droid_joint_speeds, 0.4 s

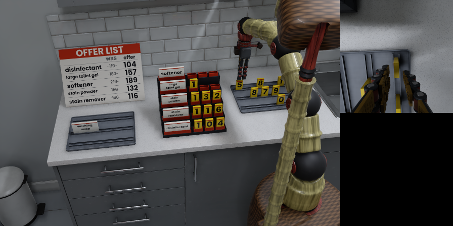R joints 17 31 16 62 0 70 -86, 720 -202 108, 1 0 -100, 94 -35 0, 26. Torso joints 150. Base. Camera -540 814 1142, 70 -33 -63, -45 -89 -3

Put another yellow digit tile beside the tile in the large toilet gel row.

[0.00, 0.01, 0.01, 0.00, 0.00, -0.02, 0.00, 0.80, 0.000, 0.000, 0.000, 0.000]
